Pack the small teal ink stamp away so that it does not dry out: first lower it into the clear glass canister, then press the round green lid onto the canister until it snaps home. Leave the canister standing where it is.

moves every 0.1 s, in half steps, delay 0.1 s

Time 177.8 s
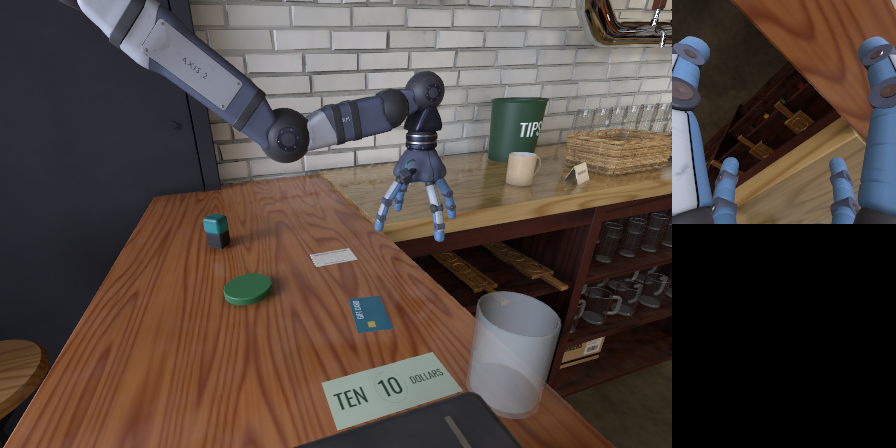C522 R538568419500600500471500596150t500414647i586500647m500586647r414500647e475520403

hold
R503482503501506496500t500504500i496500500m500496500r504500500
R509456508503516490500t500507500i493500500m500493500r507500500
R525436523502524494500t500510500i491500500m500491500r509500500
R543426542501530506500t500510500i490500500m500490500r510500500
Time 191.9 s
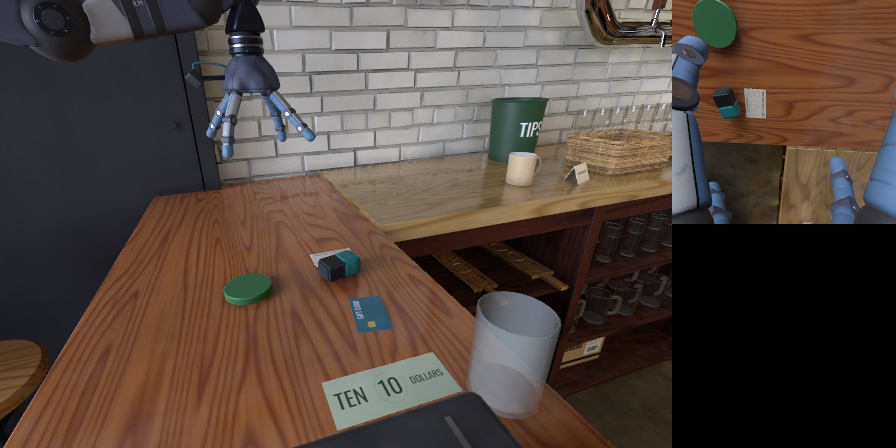C522 R465525418500600500541500591150t500414646i614500629m500585647r385500629e410478383

B553463511
B555462511
B555462512
B554463512
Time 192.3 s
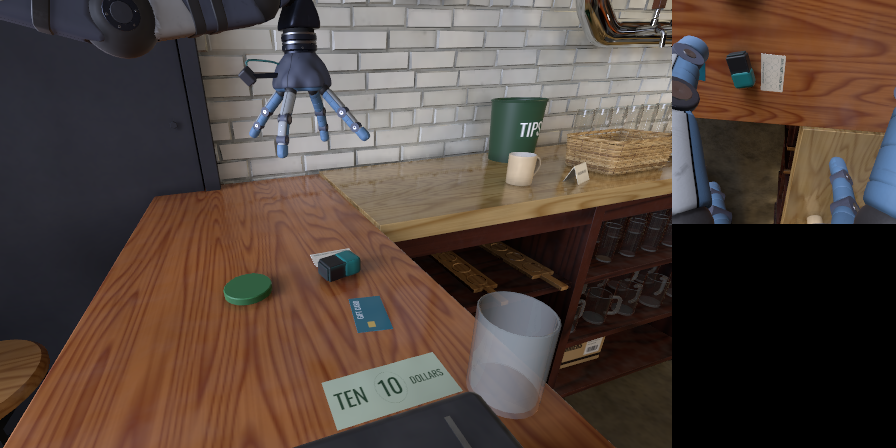C522 R492525413500600500537500593150t500414646i614500629m500585647r385500629e435478377

B551465511
B547468510
B541471509
B534476508
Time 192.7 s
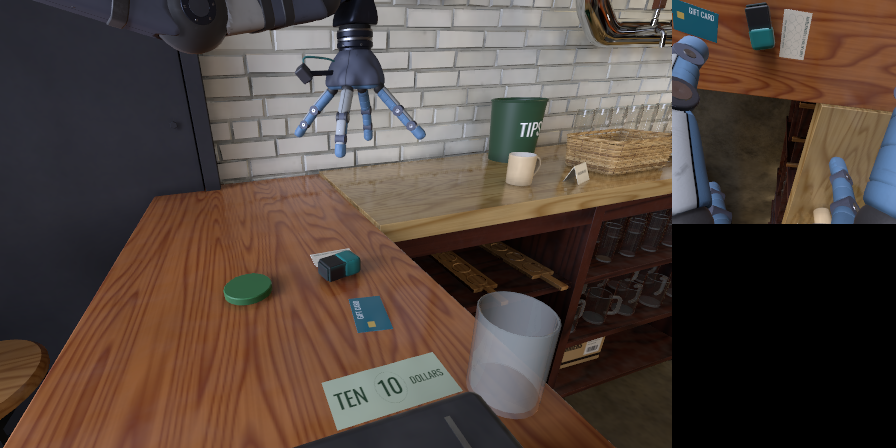C522 R513525410500600500534500594150t500414646i614500629m500585647r385500629e458478372

B526482506
B517488504
B508494502
hold
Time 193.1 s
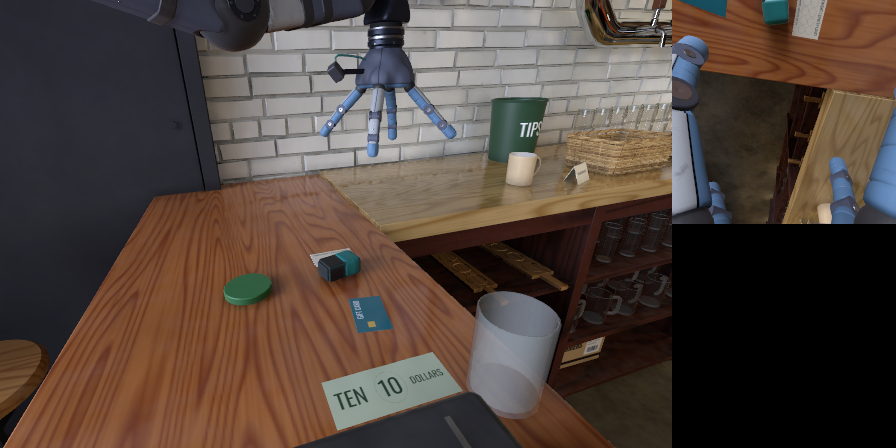C522 R519525409500600500533500594150t500414646i614500629m500585647r385500629e467478370

hold
hold
hold
R491524492500482500500t500501500
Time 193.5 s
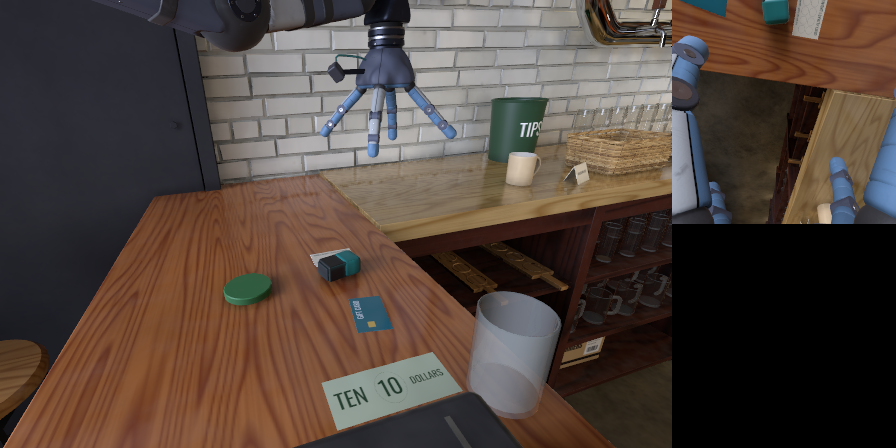C522 R519525409500600500533500594150t500414646i614500629m500585647r385500629e467478370

R479552485500464500500t500505500m500496499
R468578479500452500500t500508500m500493500
R465588477500444500500t500510500m500491500
R461594471500438500500t500510500m500490500
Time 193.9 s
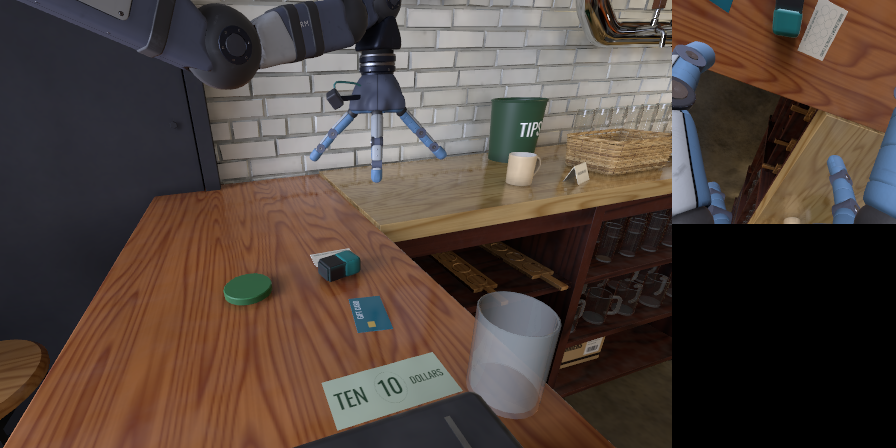C522 R513539405500600500500500600140t500422647i614500629m500578647r385500629e461493366

R463594473500436500500t500508500m500490500
R462592474500440500500t500507500m500490500
R463588475500448500500t500506500m500489500
R471572479500462500500t500506500m500489500
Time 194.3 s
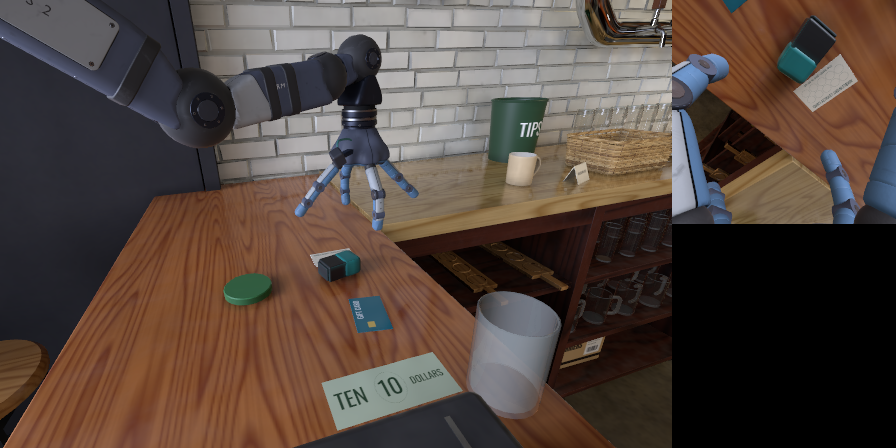C522 R505559399500600500457500590117t500432647i614500629m500566647r385500629e453508360

R479552485500478500500t500506500m500489500
R489528494500490500500t500507500m500490500
Rt500507500m500489500
R500500500t500508500m500489500
